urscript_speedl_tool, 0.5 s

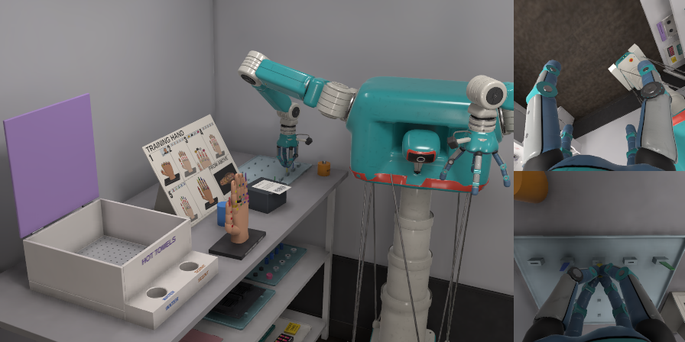R 118 868 2329, -1 100 -1, -95 -1 -30, 2, tips 0 -7 123, 8 0 123, 0 8 123, -7 0 123. L 523 572 1434, 0 100 0, -96 0 29, 126, tips 0 73 123, 73 0 123, 0 -73 123, -73 0 123. Base. Camera 921, 0 36 93, 100 0 0

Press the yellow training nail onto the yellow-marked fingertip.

speedl(in_tool([0.022, 0.087, -0.157, -0.01, -0.01, -0.02]), a=5) # right
rq_move(255) # right
set_thumb([0.000, 0.000, 0.000]) # right
set_index([0.000, 0.000, 0.000]) # right
set_middle([0.000, 0.000, 0.000]) # right
set_ring([0.000, 0.000, 0.000]) # right
speedl(in_tool([0.000, 0.000, 0.000, 0.00, 0.00, 0.00]), a=5) # left
rq_move(0) # left
set_thumb([0.000, 0.000, 0.000]) # left
set_index([0.000, 0.000, 0.000]) # left
set_middle([0.000, 0.000, 0.000]) # left
set_ring([0.000, 0.000, 0.000]) # left
set_base([0.000, 0.000, 0.000])
